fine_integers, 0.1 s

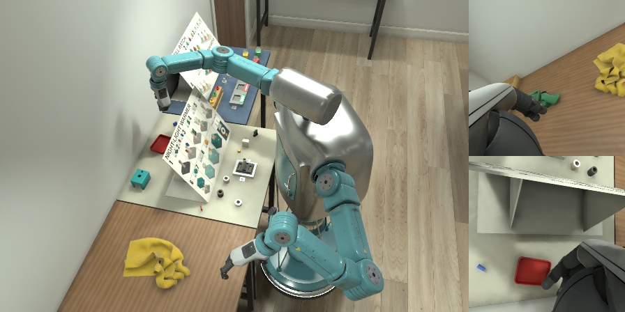R 549 -464 238, 30 -59 -75, -15 75 -65, 23, tips 15 21 124, 15 73 125, 6 44 74. L 410 402 321, 0 0 -100, -100 0 0, 96, tips 15 12 123, 21 -106 124, 4 -106 125. Base. Camera 508 880 1419, -13 -62 -77, -96 26 -6
54858,-46388,23772,-3603,27179,-9734,2257,1487,2057,12401,1538,7275,12504,618,4352,7443,40968,40193,32072,22209,-22210,3,9600,1517,1202,12308,2118,-10568,12423,411,-10621,12529,0,0,0

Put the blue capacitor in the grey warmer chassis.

54366,-47957,22166,-1551,28222,-8933,2289,1476,2039,12389,1520,7294,12505,611,4274,7395,40940,40197,32078,22215,-22207,-5,9600,1517,1202,12308,2117,-10568,12423,411,-10621,12529,-12,-11,0
